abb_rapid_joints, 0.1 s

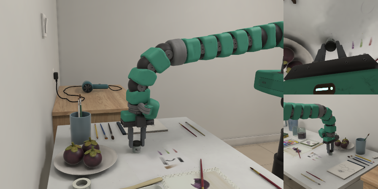R joints 11 34 -8 -1 -3 27 -88, 780 10 34, 0 0 -100, -100 -5 0, 33. Torso joints 412. Camera 994 745 385, -29 -93 -22, -96 29 3
MoveAbsJ [10.9,33.8,-8.0,-0.7,-3.2,27.3,-87.7], vmax, fine, tool0;
g_MoveTo 32.5;
Set_torso [412.1];

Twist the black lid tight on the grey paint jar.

MoveAbsJ [5.2,33.5,-4.0,0.1,-1.4,26.4,-62.0], vmax, fine, tool0;
g_MoveTo 22.2;
